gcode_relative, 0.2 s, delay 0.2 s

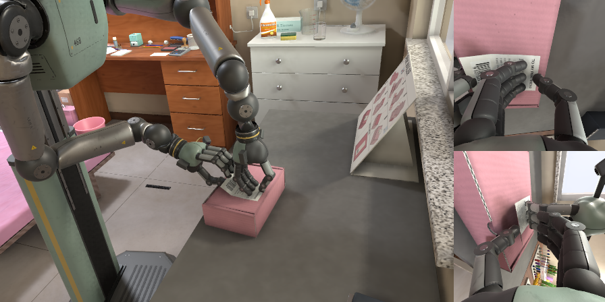R 480 -86 869, 88 -29 -37, 36 -12 93, 28, tips 0 -25 144, 23 21 146, 0 21 146, -23 21 146. L 562 -111 850, 8 -2 -100, 95 -31 9, 10, tips 0 15 145, 23 -13 147, 0 -13 147, -23 -13 147. Base. Camera 660 -934 1439, -17 85 -49, 98 14 -10

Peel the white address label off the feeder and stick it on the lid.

T1 G91 G1 X-2.4 Y0.2 Z4.5 A0.0 B0.0 C0.0 S32.8
T1 M100 (thumb) 0.0 1.7 0.7
T2 G91 G1 X0.4 Y0.2 Z-0.2 A0.0 B0.0 C0.0 S14.9
T2 M100 (middle) 0.0 -1.1 0.2
